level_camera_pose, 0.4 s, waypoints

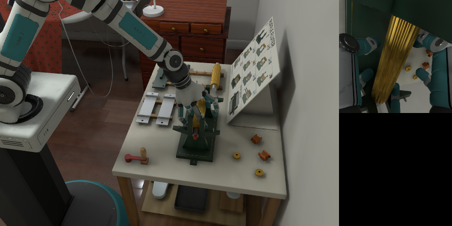R 84 738 800, 42 90 -8, 60 -35 -72, 86, tips 0 -52 146, 51 -17 146, 28 39 146, -32 43 146, -49 -16 146. Base. Camera 835, -3 67 74, 100 5 0
R521684450542590492560465428086t500500500i500500500m500500500r500500500l500500500 B500500500

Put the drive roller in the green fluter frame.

R516665452547588493557463427085t500502500i497502500m501503500r502498500l501501500
